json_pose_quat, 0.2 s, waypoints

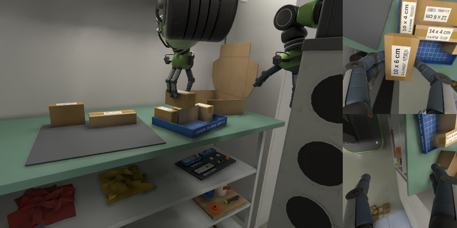R 174 -224 179, 34 0 -94, 94 0 34, 126, tips 0 -75 146, 12 74 147, -12 74 147. L 378 29 160, 0 2 -100, 25 -97 -1, 55, tips 0 36 145, 12 -36 146, -12 -36 146. Base. Camera -221 439 277, 82 -51 -27, -52 -85 4
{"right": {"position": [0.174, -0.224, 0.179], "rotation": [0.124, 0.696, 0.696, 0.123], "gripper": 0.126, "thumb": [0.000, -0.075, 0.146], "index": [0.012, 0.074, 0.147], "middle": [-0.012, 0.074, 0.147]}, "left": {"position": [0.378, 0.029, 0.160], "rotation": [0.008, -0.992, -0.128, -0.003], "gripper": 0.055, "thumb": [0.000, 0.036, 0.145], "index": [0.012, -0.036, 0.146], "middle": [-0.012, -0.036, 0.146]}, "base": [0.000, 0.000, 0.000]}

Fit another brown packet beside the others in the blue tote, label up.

{"left": {"position": [0.370, 0.000, 0.152], "rotation": [0.003, -0.991, -0.133, -0.002], "gripper": 0.041, "thumb": [0.000, 0.029, 0.144], "index": [0.012, -0.032, 0.146], "middle": [-0.012, -0.031, 0.145]}}
